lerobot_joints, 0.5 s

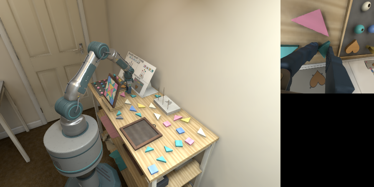R joints 1 41 96 22 36 18, 654 46 21, 16 22 -96, 56 78 27, 28. Torso joints 142. Base. Camera -342 -813 840, 68 49 -55, 58 -82 -1
{"j1.pos": 0.8, "j2.pos": 41.0, "j3.pos": 96.0, "j4.pos": 22.3, "j5.pos": 35.6, "j6.pos": 17.7, "grip.pos": 31, "t1.pos": 142.2, "forward.pos": 0.0, "left.pos": 0.0, "turn_left.pos": 0.0}

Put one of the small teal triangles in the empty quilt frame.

{"j1.pos": 1.8, "j2.pos": 38.6, "j3.pos": 96.2, "j4.pos": 21.4, "j5.pos": 38.0, "j6.pos": 17.8, "grip.pos": 24, "t1.pos": 142.2, "forward.pos": 0.0, "left.pos": -0.1, "turn_left.pos": 0.0}
